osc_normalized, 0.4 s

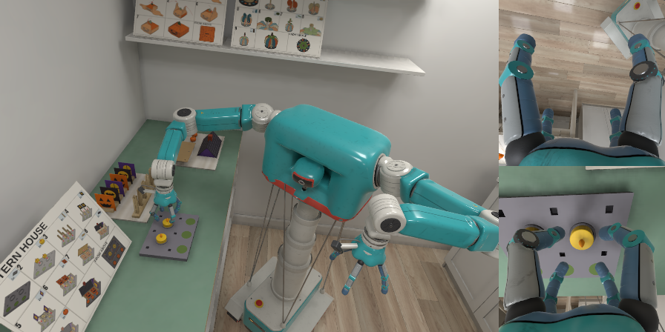R 490 -349 70, 1 0 -100, -98 19 0, 58, tips 0 -36 123, 36 0 123, 0 36 123, -36 0 123. L 385 327 264, 0 0 -100, 0 -100 0, 126, tips 0 73 123, 73 0 123, 0 -73 123, -73 0 123. Base. Camera 996 384 934, -66 -48 -58, -64 76 10

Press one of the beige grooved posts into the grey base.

[0.055, -0.181, 0.125, -0.001, 0.004, -0.268, 0.45, 0.000, 0.071, -0.001, -0.075, 0.000, 0.000, 0.000, -0.072, 0.000, 0.079, 0.000, 0.005, 0.000, 0.000, 0.000, 0.000, 0.000, 0.000, -1.00, 0.000, 0.000, 0.000, 0.000, 0.000, 0.000, 0.000, 0.000, 0.000, 0.000, 0.000, 0.000, 0.000, 0.000, 0.000]
